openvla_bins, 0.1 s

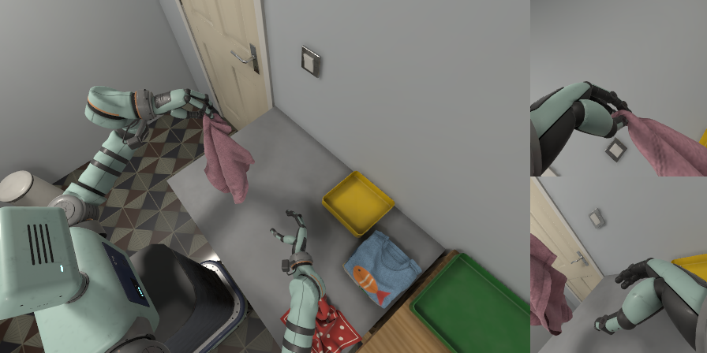R 50 140 766, -68 -42 60, 67 -68 28, 59, tips 12 3 105, 18 75 105, 3 75 105. L -135 -145 586, 71 20 68, -67 48 56, 0, tips 15 -41 101, 24 -47 104, 4 -46 103. Base. Camera 983, -11 -47 -88

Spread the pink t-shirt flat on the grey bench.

128 127 129 128 126 127 189 128 128 128 128 128 128 128 128 128 127 129 128 128 131 131 0 128 128 128 128 128 128 128 128 128 128 128 128
